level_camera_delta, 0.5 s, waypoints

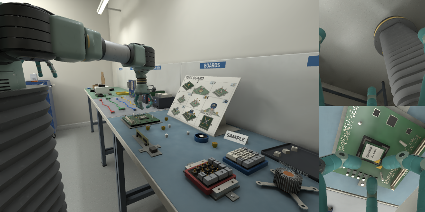R -100 225 917, 3 100 -8, -92 0 -40, 35, tips 0 -26 133, 22 13 133, -22 12 133. L -587 17 768, 0 100 0, 100 0 -1, 142, tips 0 82 147, 71 -41 147, -71 -41 147. Base. Camera 300, 0 22 97, 100 1 0

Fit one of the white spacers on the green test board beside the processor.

R505547505501548494494t500502499i497499500m502499500 B500500500
